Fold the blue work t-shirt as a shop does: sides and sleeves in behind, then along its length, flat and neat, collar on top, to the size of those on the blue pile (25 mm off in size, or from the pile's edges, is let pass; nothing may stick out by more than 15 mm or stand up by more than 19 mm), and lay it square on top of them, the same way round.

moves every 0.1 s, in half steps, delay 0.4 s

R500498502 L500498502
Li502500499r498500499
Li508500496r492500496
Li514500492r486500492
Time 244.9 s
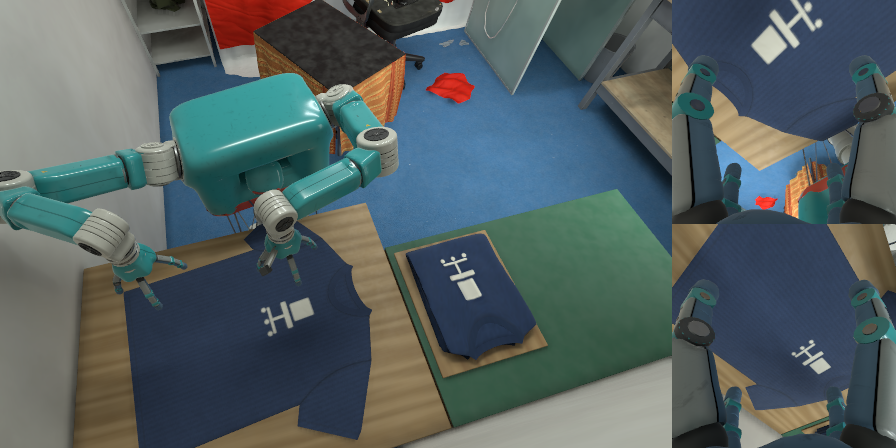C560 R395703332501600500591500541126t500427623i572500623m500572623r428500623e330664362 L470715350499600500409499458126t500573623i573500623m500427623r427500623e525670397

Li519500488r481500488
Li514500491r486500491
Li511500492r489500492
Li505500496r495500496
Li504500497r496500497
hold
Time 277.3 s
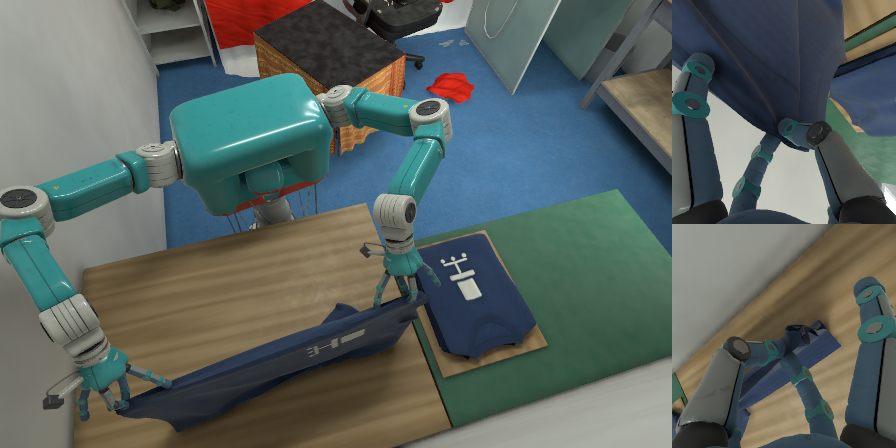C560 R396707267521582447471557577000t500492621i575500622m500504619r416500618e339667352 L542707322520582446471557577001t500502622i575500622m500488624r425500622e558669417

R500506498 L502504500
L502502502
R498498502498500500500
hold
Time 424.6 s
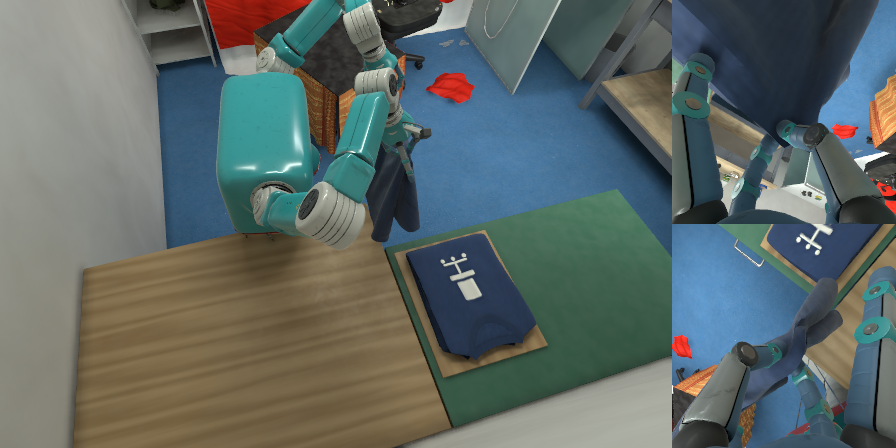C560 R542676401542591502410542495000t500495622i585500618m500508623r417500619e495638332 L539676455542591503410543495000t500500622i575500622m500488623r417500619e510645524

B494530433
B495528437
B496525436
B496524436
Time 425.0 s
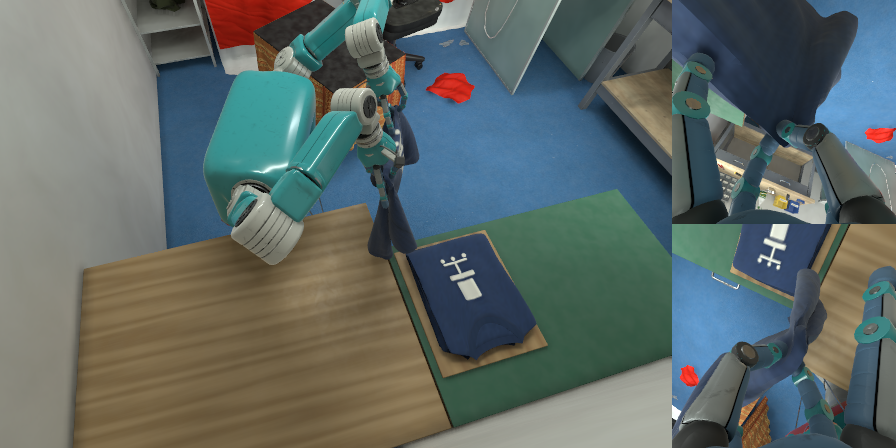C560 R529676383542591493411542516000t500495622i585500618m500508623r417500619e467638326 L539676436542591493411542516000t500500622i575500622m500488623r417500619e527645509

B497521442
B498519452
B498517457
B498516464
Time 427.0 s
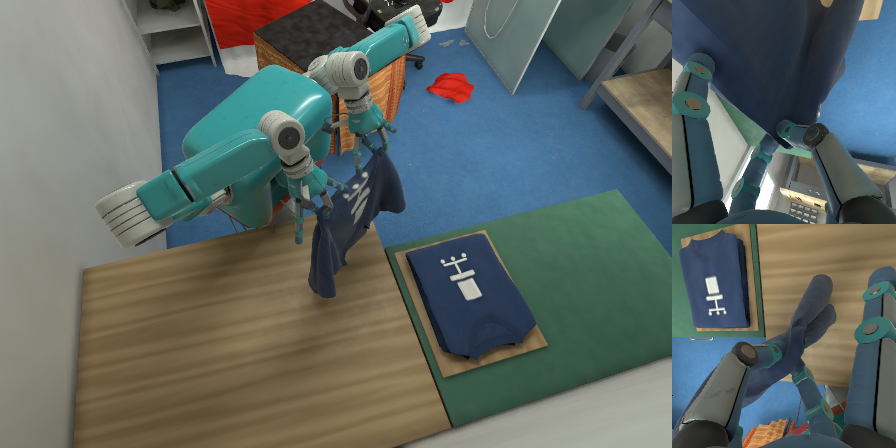C560 R493676359534591475427542553000t500495622i585500618m500508623r417500619e413638334 L525676403534591475427542553000t500500622i575500622m500488623r417500619e546645474

B500507484
B501506484
B502506483
B501505481
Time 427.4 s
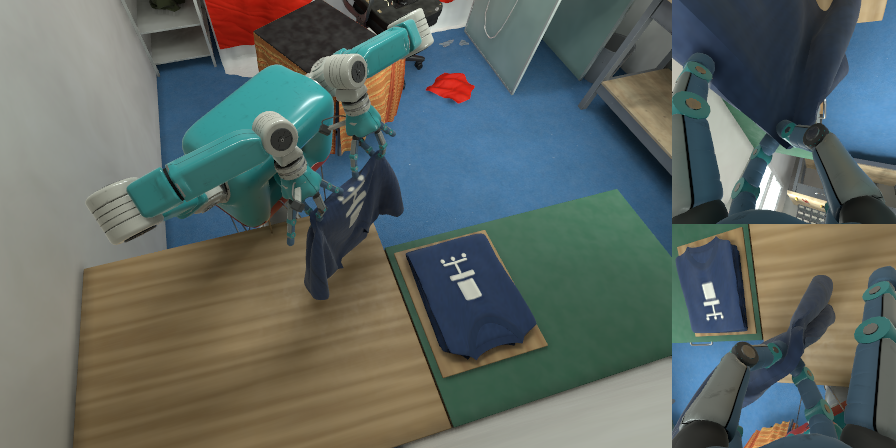C560 R490676357533591474429542556000t500495622i585500618m500508623r417500619e409638336 L523676400533591474429542556000t500500622i575500622m500488623r417500619e547645470

B501505481
B501504483
B502503482
B502502483
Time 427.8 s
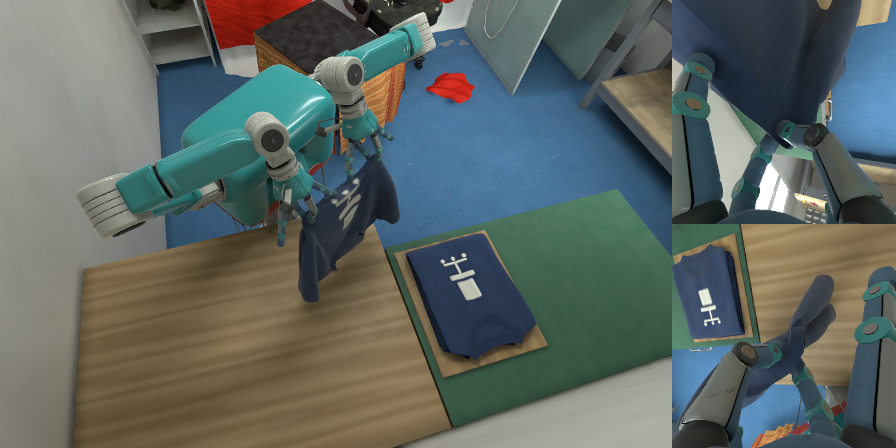C560 R486676356532591472432542560000t500495622i585500618m500508623r417500619e404638339 L521676397532591472432542560000t500500622i575500622m500488623r417500619e548645466

B502502482
B502501484
B501500485
B501500484
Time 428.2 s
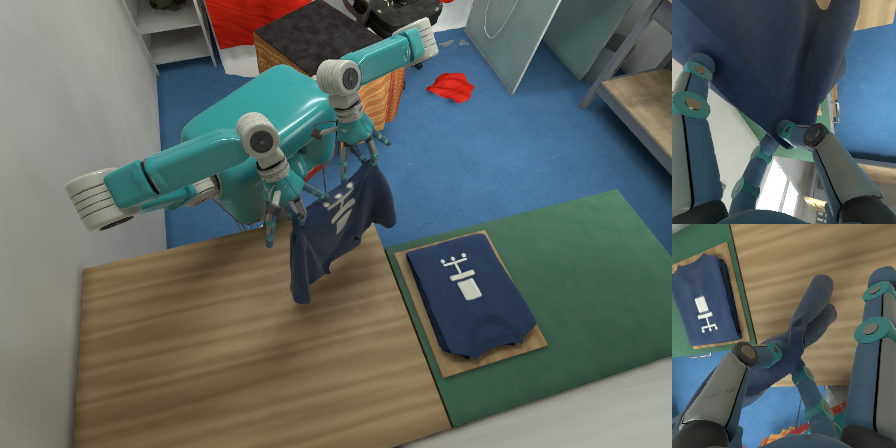C560 R481676355530591471435542563000t500495622i585500618m500508623r417500619e398638342 L518676393531591471435542563000t500500622i575500622m500488623r417500619e549645461

B501499486
B501498487
B501498488
B500497489
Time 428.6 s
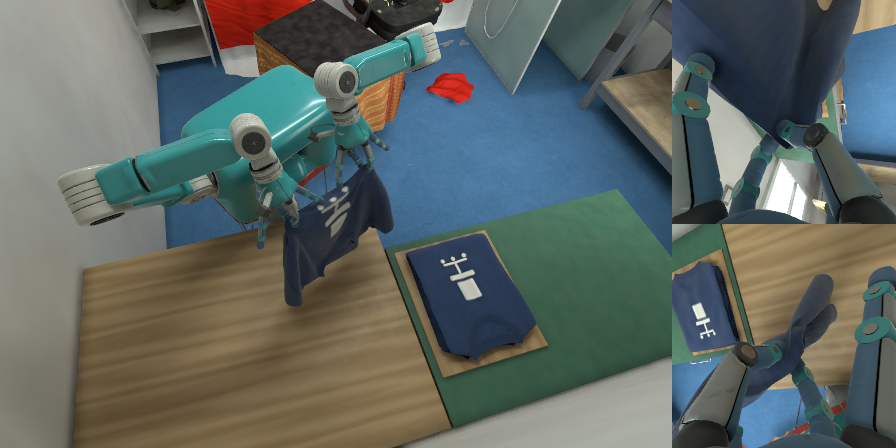C560 R477676353529591469438542566000t500495622i585500618m500508623r417500619e393638345 L516676390529591469438542566000t500500622i575500622m500488623r417500619e550645456

B500497491
B500496493
B500496494
B500496496
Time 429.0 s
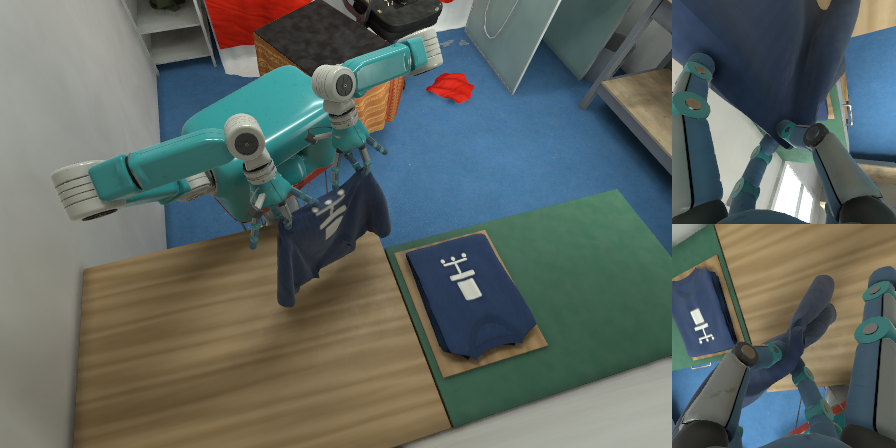C560 R473676352528591468441542569000t500495622i585500618m500508623r417500619e390638347 L515676388528591468441542569000t500500622i575500622m500488623r417500619e551645452

B500495497
hold
hold
B500500500
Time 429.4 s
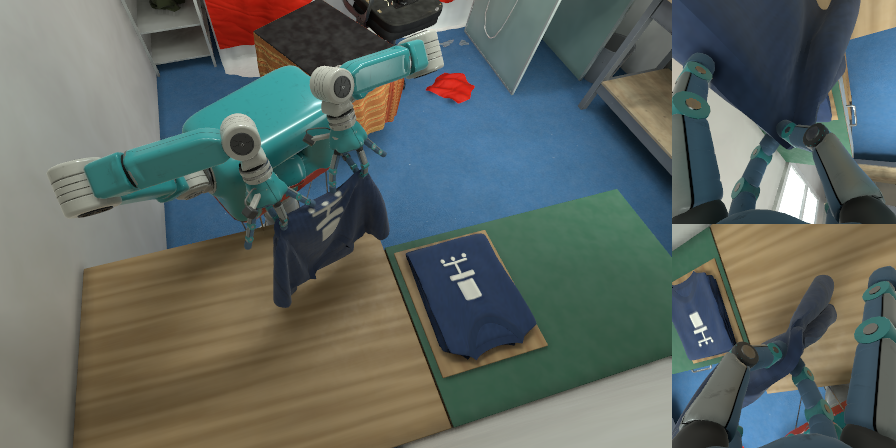C560 R471676352527591467442542570000t500495622i585500618m500508623r417500619e388638349 L513676387527591467442542570000t500500622i575500622m500488623r417500619e551645450

hold
hold
hold
hold
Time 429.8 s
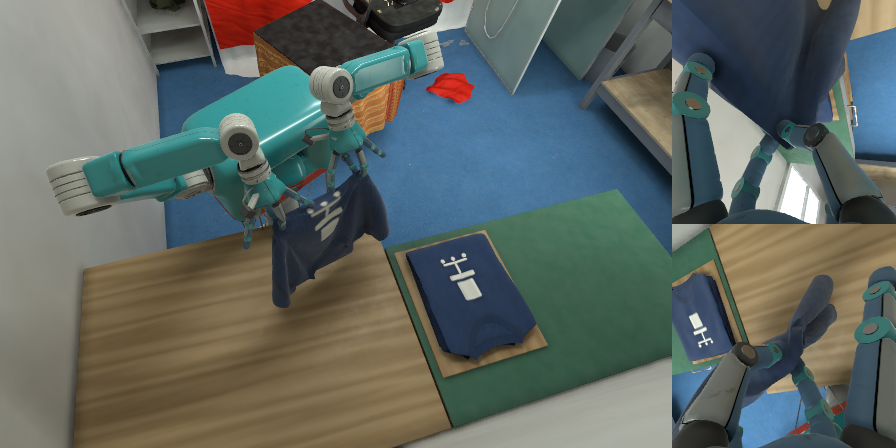C560 R471676352527591467443542570000t500495622i585500618m500508623r417500619e387638349 L513676386527591467443542570000t500500622i575500622m500488623r417500619e551645450

hold
hold
hold
hold
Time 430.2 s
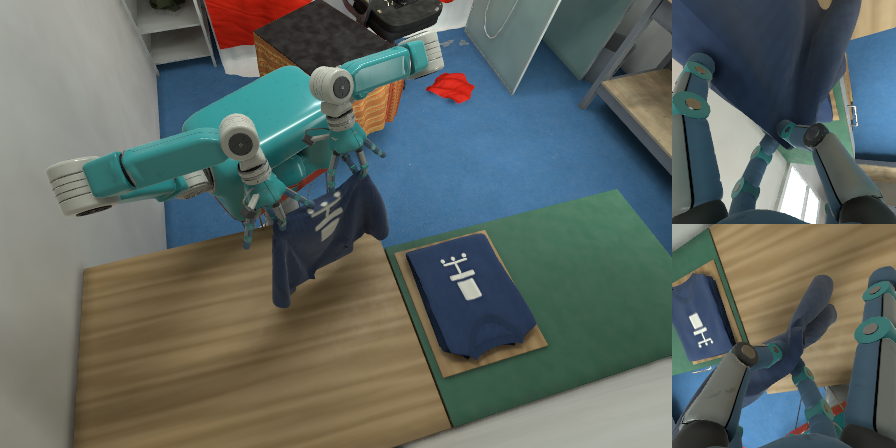C560 R471676352527591467443542570000t500495622i585500618m500508623r417500619e387638349 L513676386527591467443542570000t500500622i575500622m500488623r417500619e551645450

hold
hold
hold
hold
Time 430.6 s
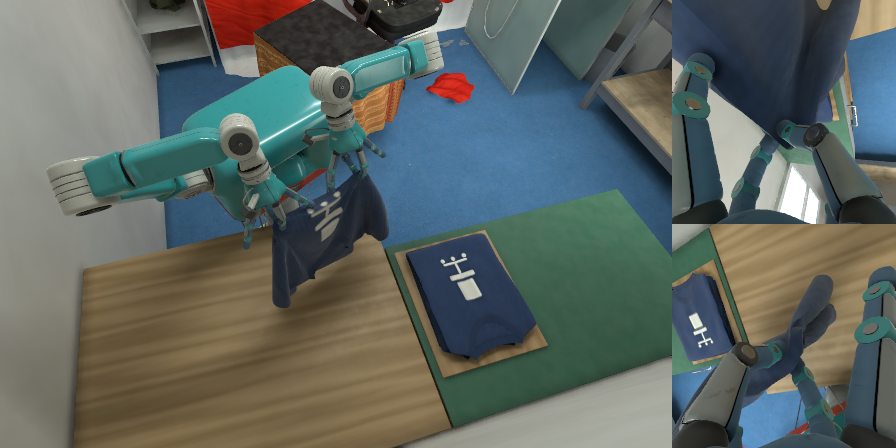C560 R471676352527591467443542570000t500495622i585500618m500508623r417500619e387638349 L513676386527591467443542570000t500500622i575500622m500488623r417500619e551645450

hold
hold
hold
B495500500
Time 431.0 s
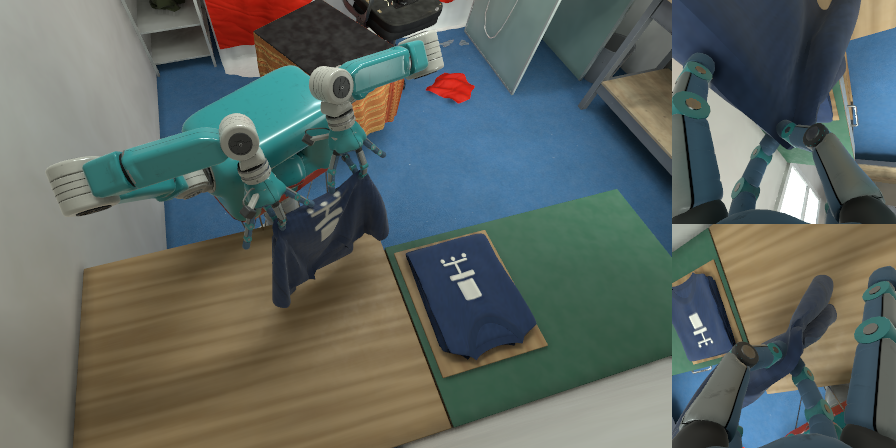C560 R471676352527591467443542570000t500495622i585500618m500508623r417500619e387638349 L513676386527591467443542570000t500500622i575500622m500488623r417500619e551645450

B482500500
B468500500
B461501495
B463501495
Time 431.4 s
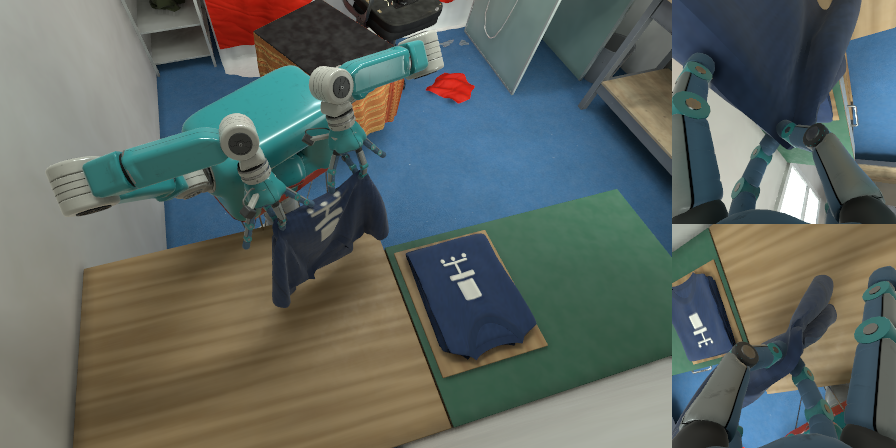C560 R471676352527591467443542570000t500495622i585500618m500508623r417500619e387638350 L513676386527591467443542570000t500500622i575500622m500488623r417500619e551645451

B474501495
B489501493
B497501484
B499502470
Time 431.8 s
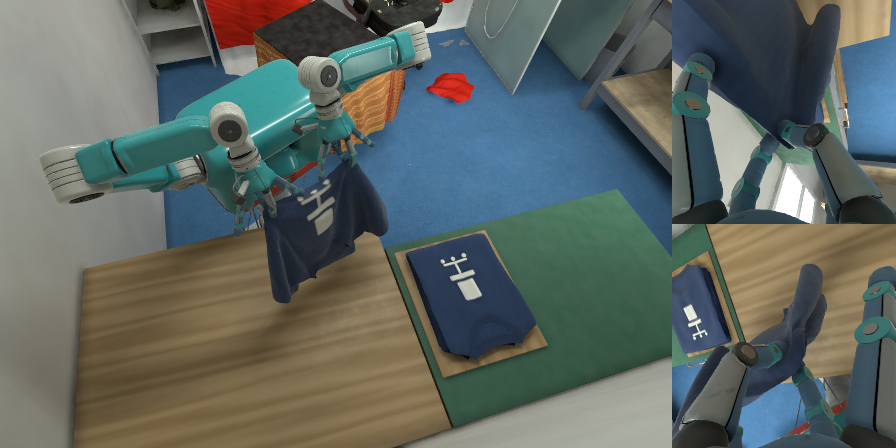C560 R463675362527591467442543570000t500495622i585500618m500508623r417500619e380638358 L505675397527590467442543570000t500500622i575500622m500488623r417500619e543644460

L496496503 B500501455
R493494507 B500499445
R498498498 L498498498 B500497440
R499500496 B501497438
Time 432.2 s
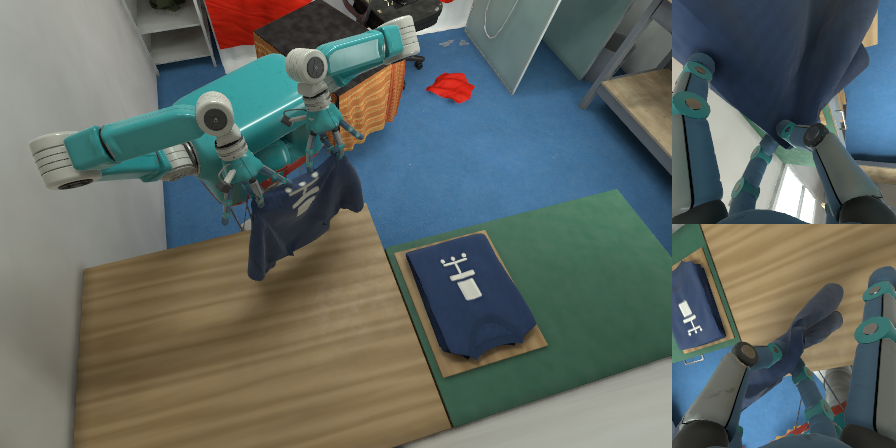C560 R458676366526591467444542571000t500495622i585500618m500508623r417500619e374638364 L500676399527591467444542571000t500500622i575500622m500488623r417500619e539645463

B501495444
B500493459
B500491476
B502490491
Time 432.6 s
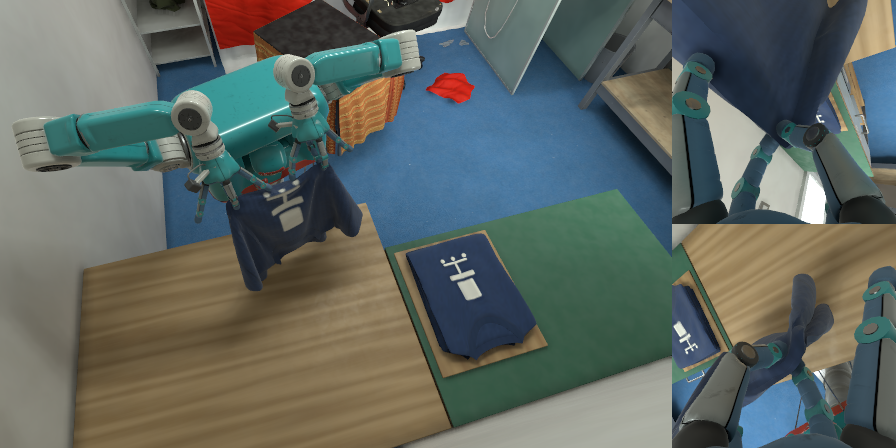C560 R440676364520591463457542580000t500495622i585500618m500508623r417500619e356638379 L488676390520591463457542580000t500500622i575500622m500488623r417500619e538645443

R502496502 L502498502 B513489501
R502496502 B527489506
B534490517
B532491521
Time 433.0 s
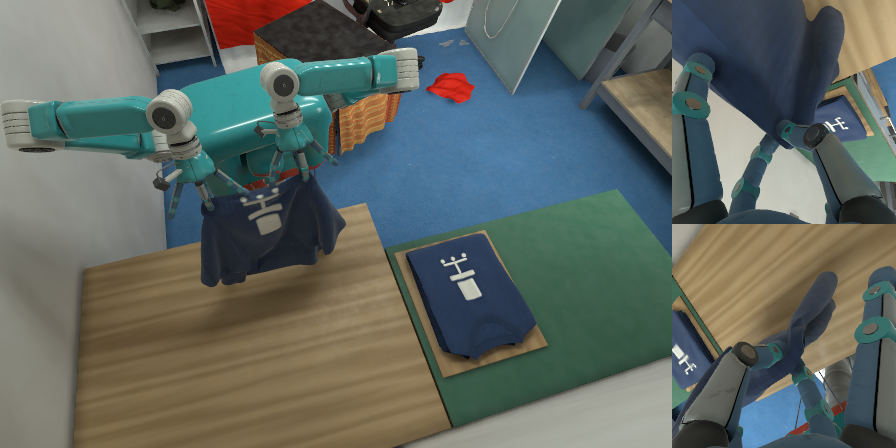C560 R431676364516591461466542584000t500495622i585500618m500508623r417500619e350638386 L481676385516591461466542584000t500500622i575500622m500488623r417500619e536645434

B521491522
hold
hold
hold
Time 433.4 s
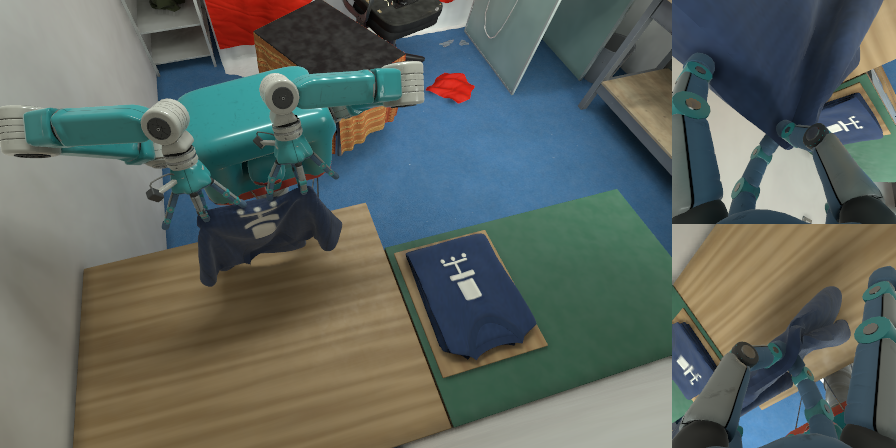C560 R431676354515591460469542585000t500495622i585500618m500508623r417500619e352638379 L482676373515591460469542585000t500500622i575500622m500488623r417500619e539645421

hold
hold
hold
hold
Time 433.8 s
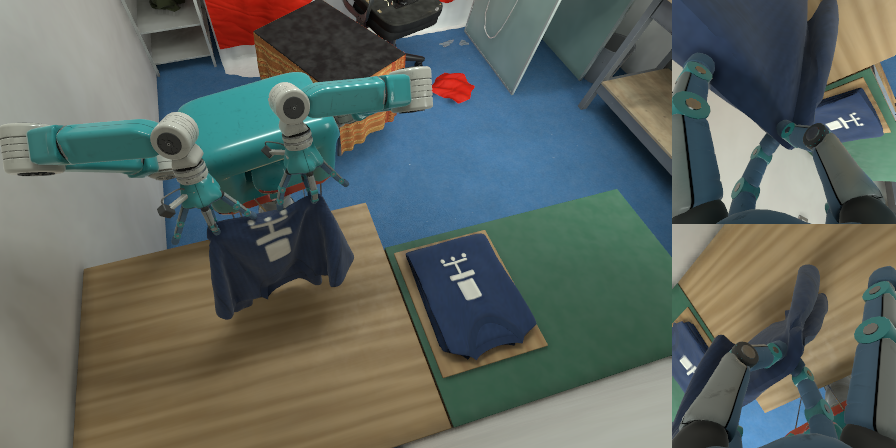C560 R437675350516591461466543584000t500495622i585500618m500508623r417500619e356638371 L487675370516590461466543584000t500500622i575500622m500488623r417500619e542645419

hold
hold
hold
B500500500
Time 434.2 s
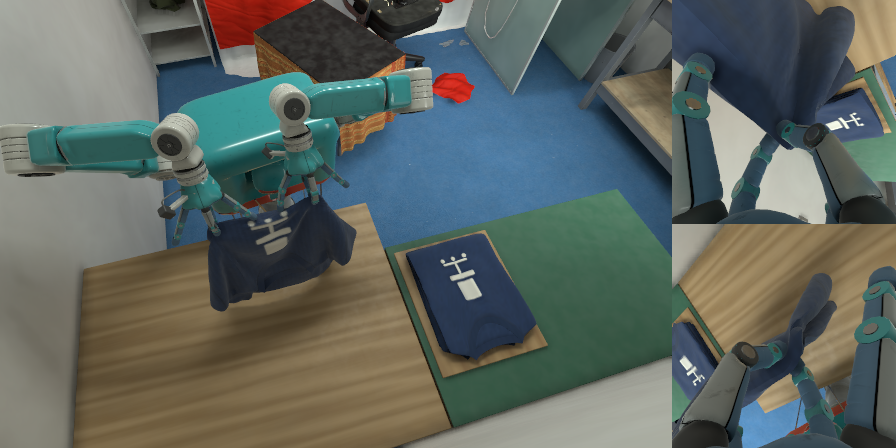C560 R437676349516591461466542584000t500495622i585500618m500508623r417500619e356638370 L487676370516591461466542584000t500500622i575500622m500488623r417500619e542645419

hold
hold
hold
hold
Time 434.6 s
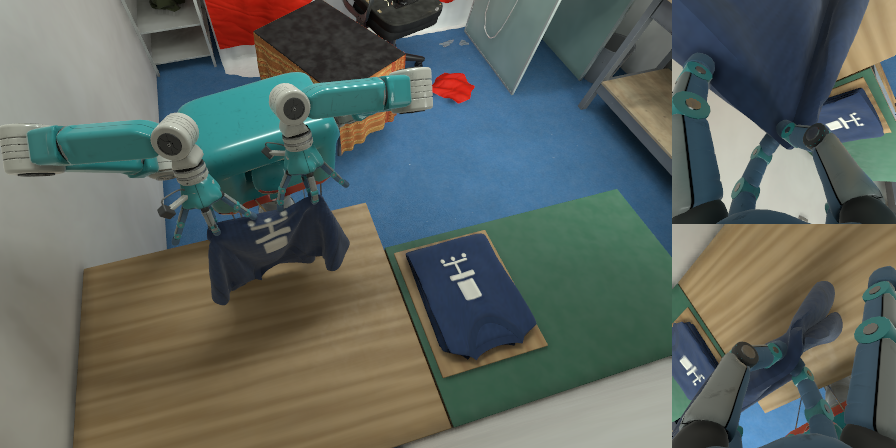C560 R437676349516591461466542584000t500495622i585500618m500508623r417500619e356638370 L487676370516591461466542584000t500500622i575500622m500488623r417500619e542645419

hold
hold
hold
hold
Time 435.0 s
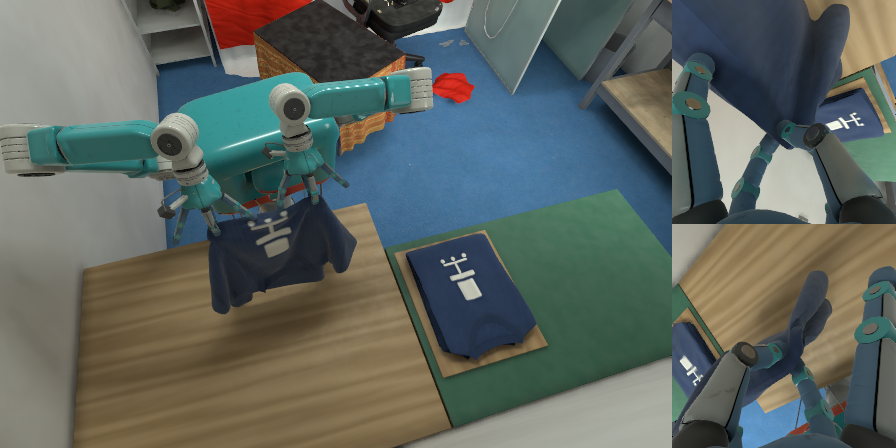C560 R437676349516591461466542584000t500495622i585500618m500508623r417500619e356638370 L487676370516591461466542584000t500500622i575500622m500488623r417500619e542645419

hold
hold
hold
hold
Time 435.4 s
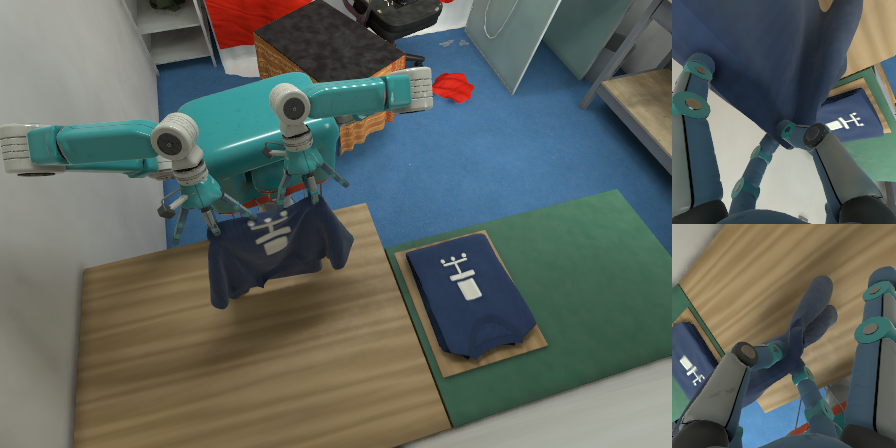C560 R437676349516591461466542584000t500495622i585500618m500508623r417500619e356638370 L487676370516591461466542584000t500500622i575500622m500488623r417500619e542645419

hold
hold
hold
hold
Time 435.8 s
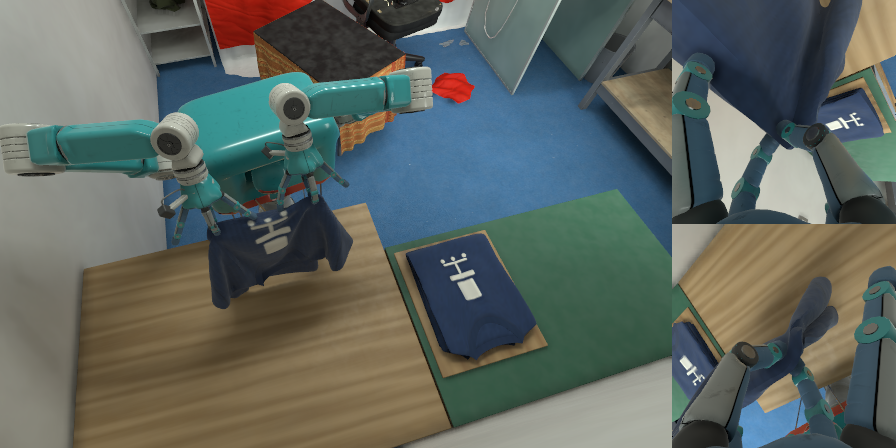C560 R437676349516591461466542584000t500495622i585500618m500508623r417500619e356638370 L487676370516591461466542584000t500500622i575500622m500488623r417500619e542645419

hold
hold
hold
hold
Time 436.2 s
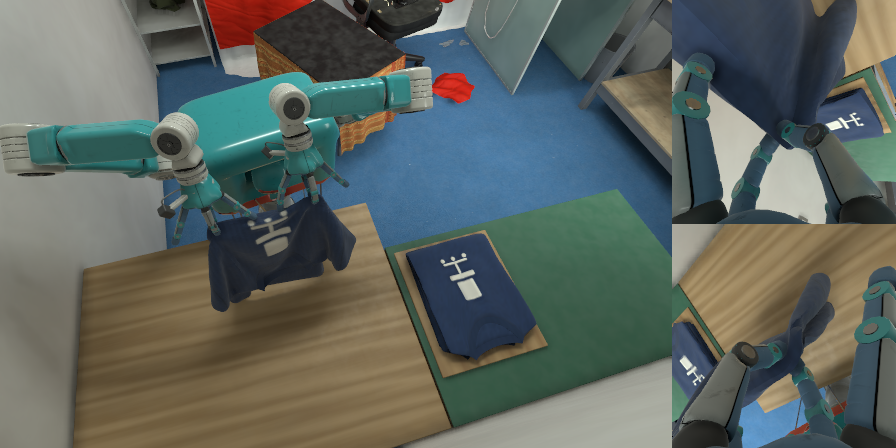C560 R437676349516591461466542584000t500495622i585500618m500508623r417500619e356638370 L487676370516591461466542584000t500500622i575500622m500488623r417500619e542645419

hold
hold
hold
hold
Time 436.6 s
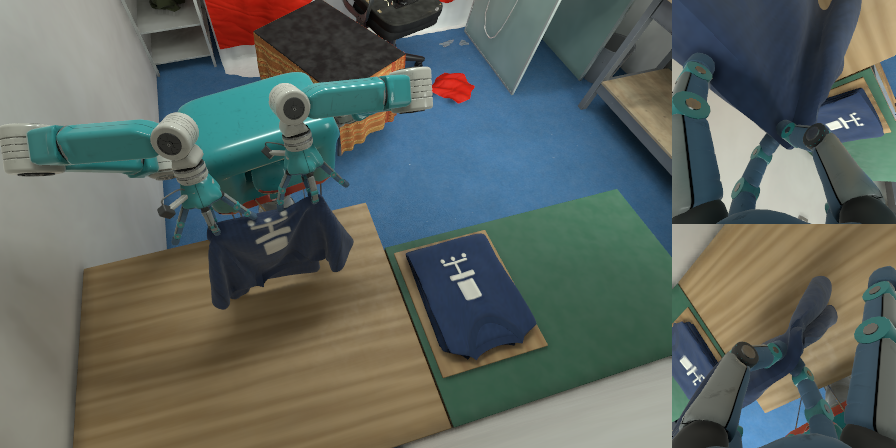C560 R437676349516591461466542584000t500495622i585500618m500508623r417500619e356638370 L487676370516591461466542584000t500500622i575500622m500488623r417500619e542645419

hold
hold
hold
hold
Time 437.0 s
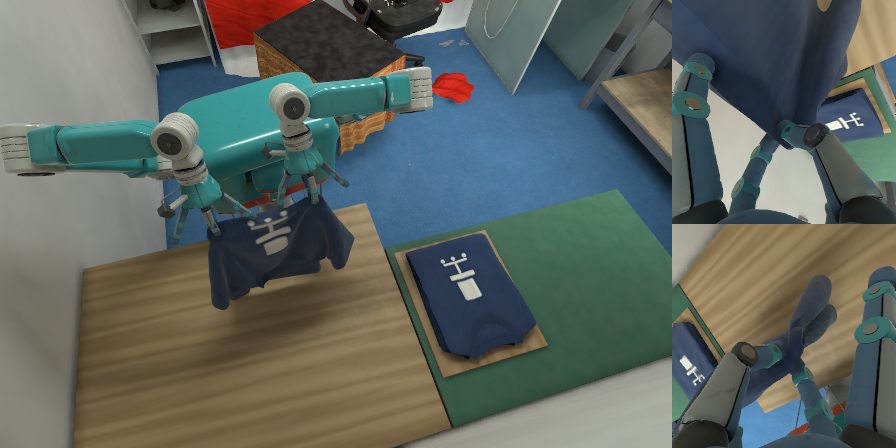C560 R437676349516591461466542584000t500495622i585500618m500508623r417500619e356638370 L487676370516591461466542584000t500500622i575500622m500488623r417500619e542645419

hold
hold
hold
hold
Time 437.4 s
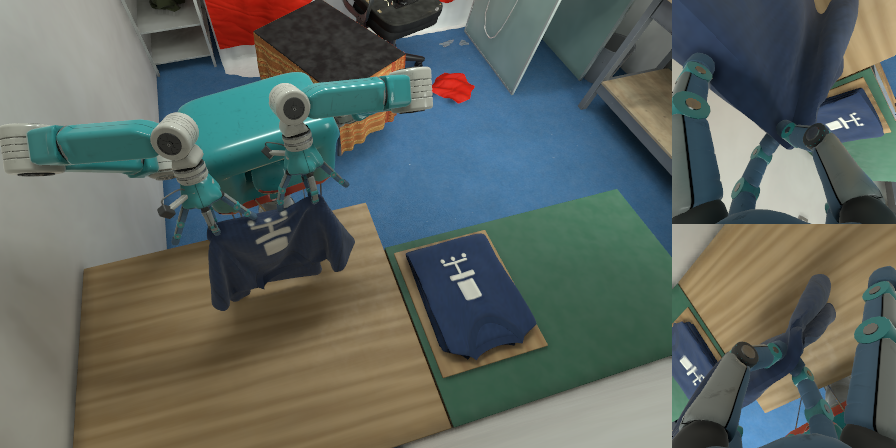C560 R437676349516591461466542584000t500495622i585500618m500508623r417500619e356638370 L487676370516591461466542584000t500500622i575500622m500488623r417500619e542645419

hold
hold
hold
hold
